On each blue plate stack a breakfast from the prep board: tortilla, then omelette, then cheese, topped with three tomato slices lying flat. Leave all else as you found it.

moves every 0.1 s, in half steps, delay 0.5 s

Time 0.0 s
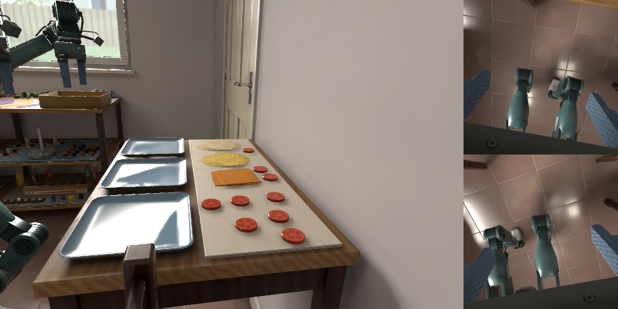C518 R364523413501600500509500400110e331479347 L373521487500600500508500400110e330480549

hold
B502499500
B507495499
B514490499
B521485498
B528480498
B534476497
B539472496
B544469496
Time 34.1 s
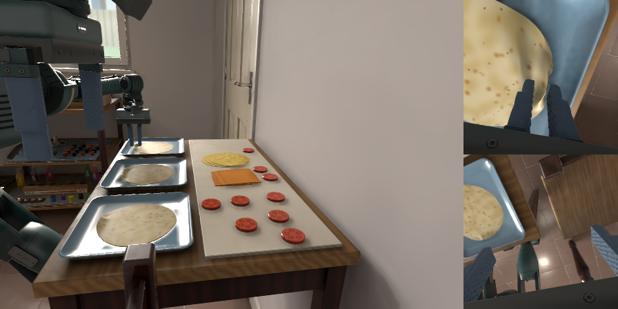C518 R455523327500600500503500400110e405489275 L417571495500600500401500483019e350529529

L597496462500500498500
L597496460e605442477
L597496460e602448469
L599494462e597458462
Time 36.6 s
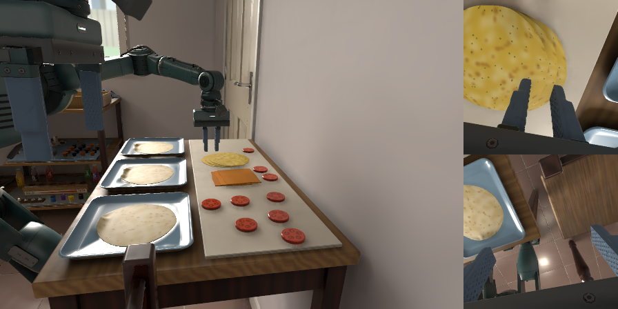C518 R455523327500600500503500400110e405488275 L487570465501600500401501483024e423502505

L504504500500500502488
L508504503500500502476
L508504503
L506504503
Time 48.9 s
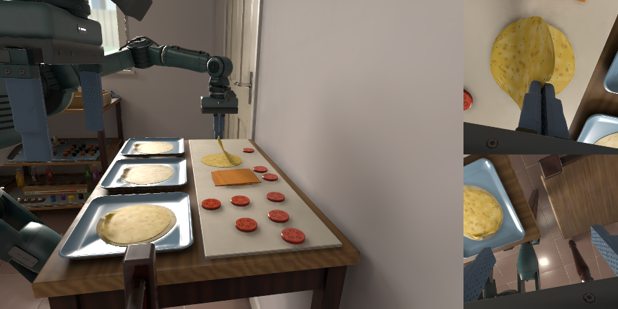C518 R455523327500600500503500400110e405488275 L493552465500600500401500483003e425491499

hold
hold
hold
hold
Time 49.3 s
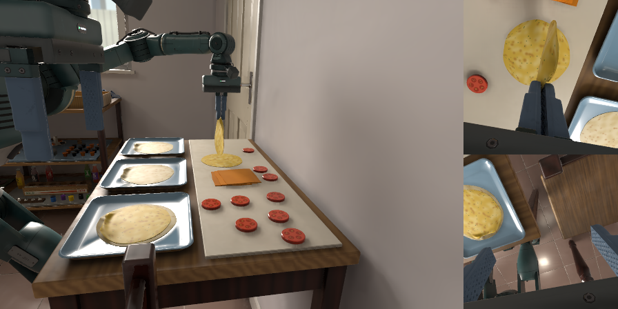C518 R455523327500600500503500400110e405489275 L494539465500600500401500483003e425488497

L500500500
hold
hold
L496500496
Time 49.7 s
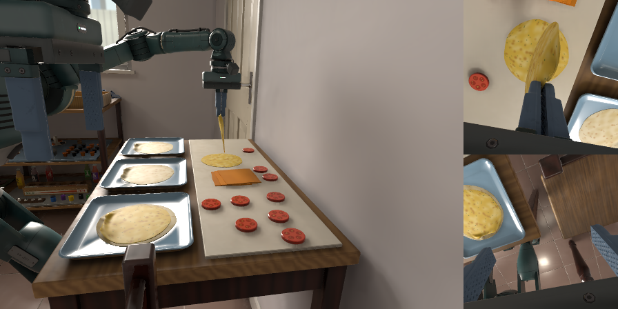C518 R455523327500600500503500400110e405489275 L494538465500600500401500483003e425488497

L489500489
L476500475e489488505
L462500464e485484508
L447500448e483486510
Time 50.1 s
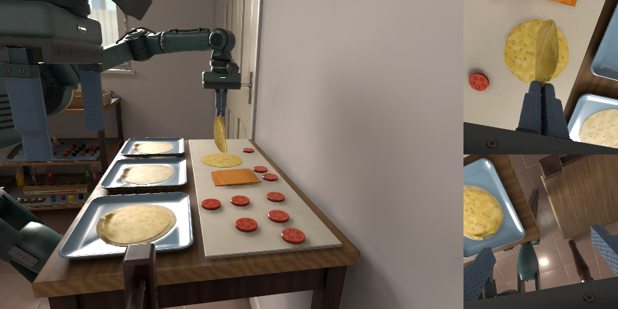C518 R455523327500600500503500400110e405489275 L494538465500600500401500483003e425488497

L436500437e483486510
L427500428e485484506
L423500425498500502500e488482501
L425506430e490484497
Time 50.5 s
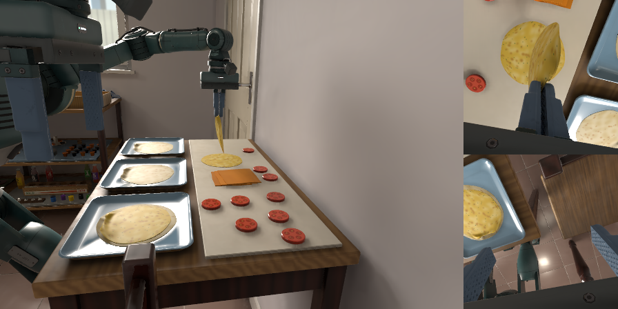C518 R455523327500600500503500400110e405488275 L489538461501600501401501483003e423486498

L428512438e494486495
L434522455
L441534472
L443544484
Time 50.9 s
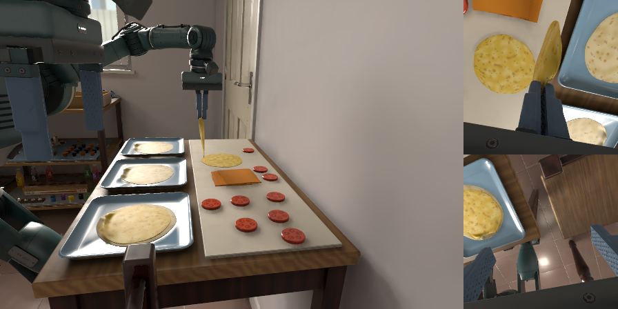C518 R455522327500600500503500400110e405488275 L476538448501600500402501483003e419482500

L439546487
L439548489e493506511
L441552490e497504506
L445556490
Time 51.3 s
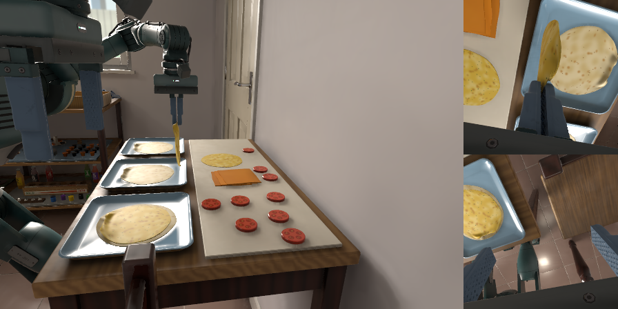C518 R455522327500600500503500400110e405488275 L461542437500600500402500483003e418481500

L449560491
L453560491500500500500
L455556491
L455548491
